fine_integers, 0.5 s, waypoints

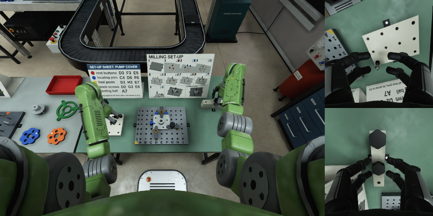R 578 -356 84, 0 0 -100, -100 -1 0, 35, tips 18 -25 147, 18 25 147, -18 25 147, -18 -25 147. L 427 300 120, 0 0 -100, 34 94 0, 34, tips 19 25 131, 18 -25 130, -18 -26 131, -18 25 131. Base. Head 0 60. Camera 100 0 812, 50 0 -87, 0 -100 0
57754,-35649,8382,-22324,22087,36,3480,1848,-2545,14669,1842,2535,14678,-1843,2509,14680,-1842,-2540,14670,42670,29974,11972,5408,30935,-14,3373,1885,2485,13093,1842,-2489,13031,-1842,-2551,13075,-1842,2490,13065,0,0,0,-9,10463

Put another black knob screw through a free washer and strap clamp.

57766,-35619,8417,-22282,22121,24,2443,1849,-2045,14669,1842,2035,14678,-1842,2009,14680,-1842,-2040,14670,42643,30003,12027,5397,30909,-66,3351,1838,2521,13098,1842,-2498,13070,-1842,-2568,13056,-1842,2537,13059,50,-22,-1,-9,10446
